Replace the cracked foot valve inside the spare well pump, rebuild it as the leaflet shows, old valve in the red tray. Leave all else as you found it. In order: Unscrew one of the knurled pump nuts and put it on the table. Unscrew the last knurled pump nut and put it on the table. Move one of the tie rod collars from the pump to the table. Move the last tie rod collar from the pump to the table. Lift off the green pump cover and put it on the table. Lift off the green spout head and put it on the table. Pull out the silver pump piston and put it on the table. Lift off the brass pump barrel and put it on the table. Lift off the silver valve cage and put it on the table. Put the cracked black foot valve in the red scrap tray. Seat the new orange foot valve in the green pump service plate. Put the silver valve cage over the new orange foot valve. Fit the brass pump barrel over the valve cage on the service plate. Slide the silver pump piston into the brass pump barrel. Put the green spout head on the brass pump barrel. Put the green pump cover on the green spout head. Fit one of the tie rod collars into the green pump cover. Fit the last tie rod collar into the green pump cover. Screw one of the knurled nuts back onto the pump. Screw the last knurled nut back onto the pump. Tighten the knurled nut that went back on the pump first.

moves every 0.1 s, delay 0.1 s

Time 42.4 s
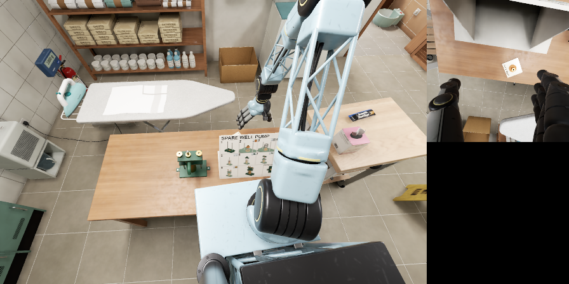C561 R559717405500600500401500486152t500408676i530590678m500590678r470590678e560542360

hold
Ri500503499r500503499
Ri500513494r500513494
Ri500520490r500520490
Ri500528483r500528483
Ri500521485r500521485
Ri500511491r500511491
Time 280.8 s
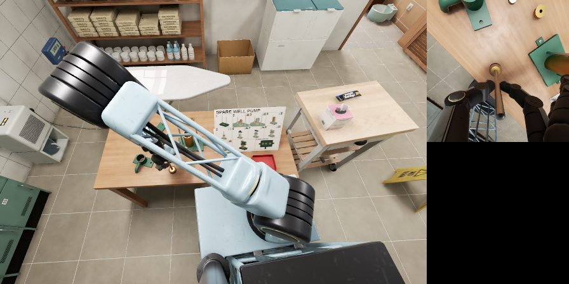C561 R435740349504600506560493580007t500482675i530621660m500512677r470621660e445561309

Rt500514494i500492506r500492506
R500496500t500514494i500492506r500492506
R501482501i500492506m500479490r500492506
R502466503i500492505r500492505
R505457509500498500500i500492505r500492505
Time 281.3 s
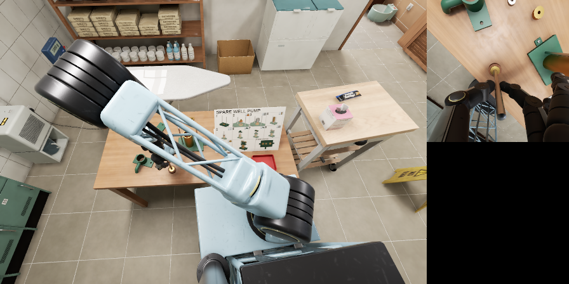C561 R436733349504600506560493580006t500483675i530609669m500512677r470610669e448556306

R509457515500495500500i500492505r500494504
R514461526500489500500i500492505r500493504
R518465534500484499500
R522469541500481499500i500497501r500498501
R523472544500480500500r500498501
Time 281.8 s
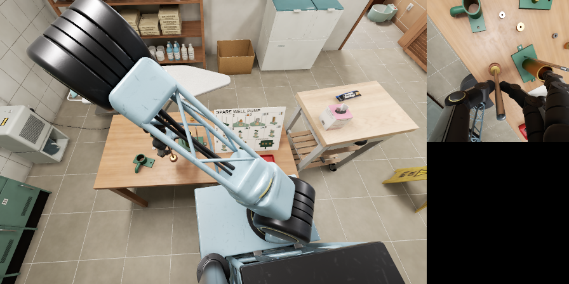C561 R443714363503600507542493591006t500483675i530599675m500512677r470600674e460542309

R524473546500480500500
R524473547500480500500i500497501
R524473546500481499500
R524475544500482499500
R520482536500484500500
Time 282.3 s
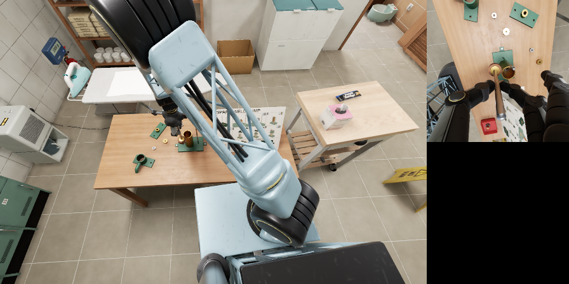C561 R455701387501600507508493599006t500483675i530596676m500512677r470599675e477535322

R515491527500487500500
R508503516500492500500
R503511508
R501512503
R501507500
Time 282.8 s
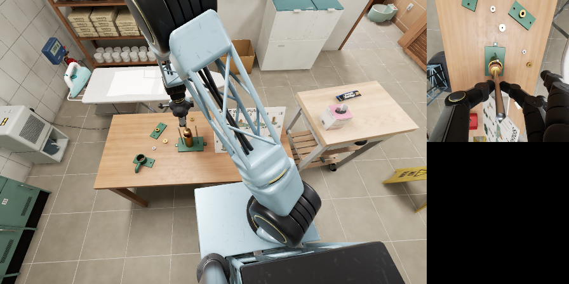C561 R459702395500600507495493600006t500483675i530596676m500512677r470599675e482536330

hold
hold
hold
R500499501
hold
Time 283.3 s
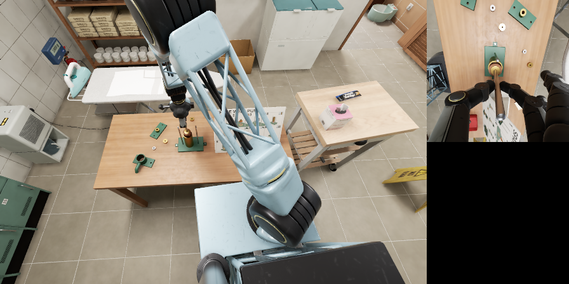C561 R459703395500600507495493600006t500483675i530596676m500512677r470599675e482537330

hold
hold
R500501499
R500503500
R500505500
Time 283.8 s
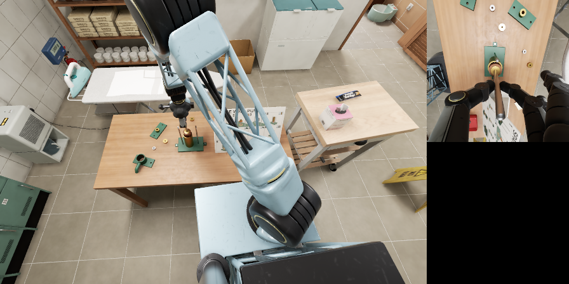C561 R459704395500600507495493600006t500483675i530596676m500512677r470599675e481537331

R500505501
R501505500
R501504500
R500504500
R500505500
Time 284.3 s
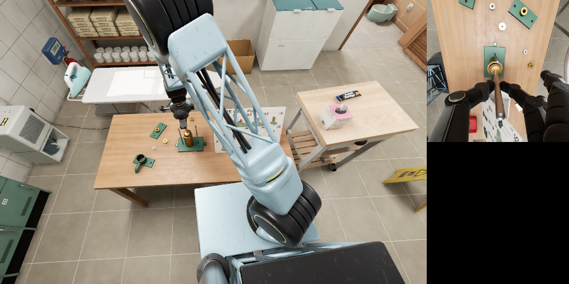C561 R459707395500600507495493600006t500483675i530596676m500512677r470599675e480539333

R500505500
R501505500
R500505500
R500505500
R500505500
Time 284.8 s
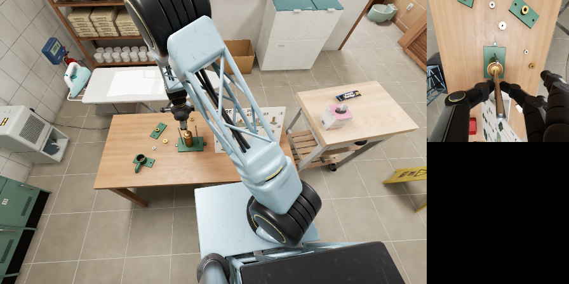C561 R459710395500600507495493600006t500483675i530596676m500512677r470599675e480541335

R500505500
R500503499
hold
hold
hold
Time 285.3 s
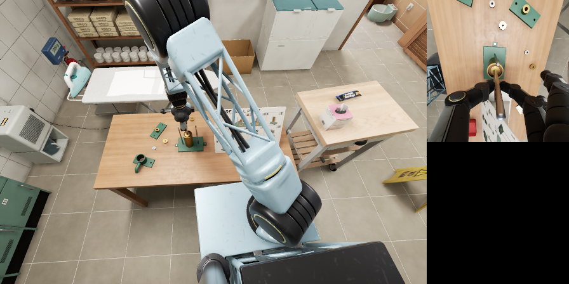C561 R459712395500600507495493600006t500483675i530596676m500512677r470599675e479542335

R501513500
R501527500
R500531501
R500523501
R500515500
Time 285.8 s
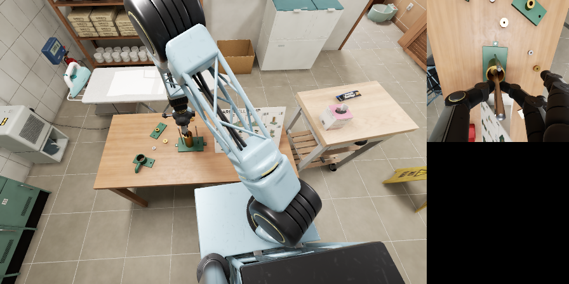C561 R459722395500600507495493600006t500483675i530596676m500512677r470599675e477550341

R501512499
hold
hold
R501501500
hold
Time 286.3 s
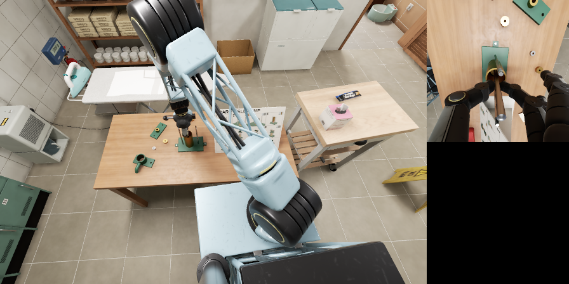C561 R459725395500600507495493600006t500483675i530596676m500512677r470599675e476552343

R500499500
hold
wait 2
R500500500500499500500t500512495i500499501m500482492r500499500
R500501500t500505498i500499500m500492497
R501501500500499500500t500499500i500500499m500500501r500501500
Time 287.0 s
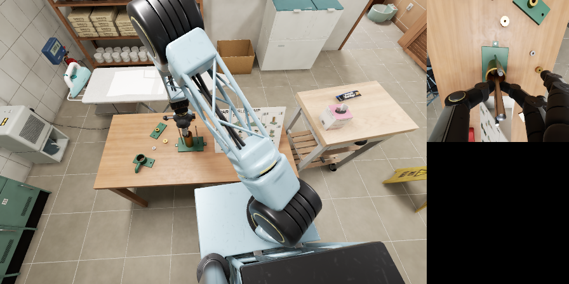C561 R459725395500600507494493600006t500483675i530596676m500512677r470598675e476552343

Ri500501500m500501500r500501500
Rt500499500i500501500
R500501500t500499500m500500499
Rt500498500m500502499
Rt500493500i500507497m500508500r500506497
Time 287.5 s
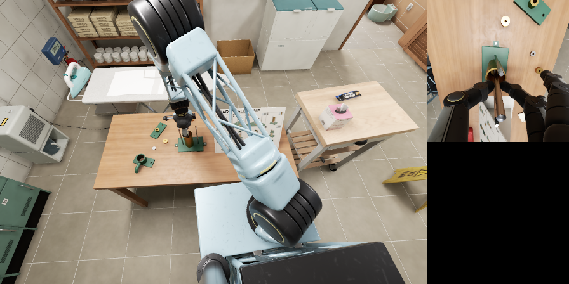C561 R459726395500600507494493600011t500480675i530596676m500514677r470599675e476552343

Rt500492500i500517490m500509500r500513492
Rt500494501i500517490r500513491
Rt500498500i500516489r500511492
R500491500t500501500i500514490r500512491
R500474500i500510492r500511491
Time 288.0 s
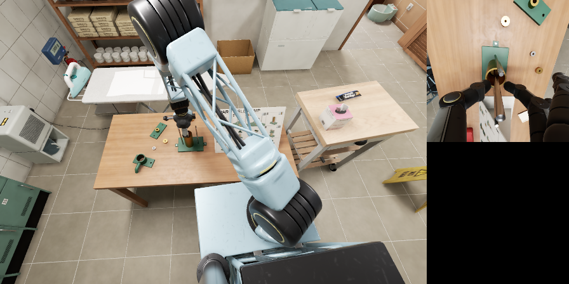C561 R459725395500600507494493600026t500474676i530618663m500523678r470616664e477551343

R500456500i500506495r500508493
R501445499
R500442499t500495500m500505500
R500441500t500492500i500501499m500508500r500501499
R495445498t500489500m500511500
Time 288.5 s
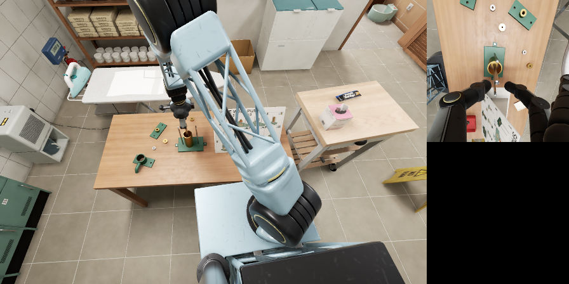C561 R459698395499600508494492600033t500471676i530624658m500527678r470624657e484534328

R489452496t500488500m500511500
R478470491499498499500t500488500m500512500
R467495487499495499500t500488500m500511500
R460518484499494499500
R458533483499494500500
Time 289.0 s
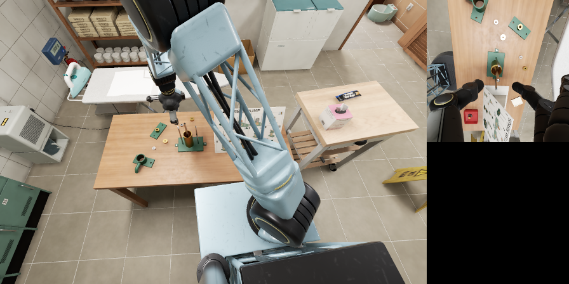C561 R447688390500600507489493599065t500455676i530624657m500543678r470624657e481530320

R460539483499495500500
R461541484499495500500
R461541484499495500500
R461541484500495501500
R461540483500495501500
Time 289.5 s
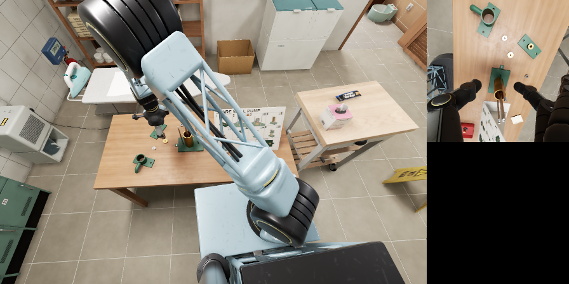C561 R426709382500600505480495598068t500453676i530624657m500544678r470624657e465545323

R461540483500495501500
R461540484500496500500
R461541484500495500500e469538496
R461540483499495501500e471539496
R461540483499495501500e473539496
